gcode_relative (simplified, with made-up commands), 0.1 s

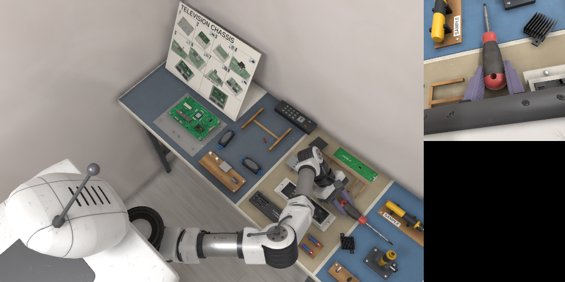R 777 -324 17, 0 -77 -64, -100 0 0, 31. Base. Camera 245 -395 1282, 28 41 -87, 70 -71 -10

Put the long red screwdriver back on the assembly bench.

G91 G1 X0.0 Y0.0 Z0.0 A0.0 B0.0 C0.0 S48.3
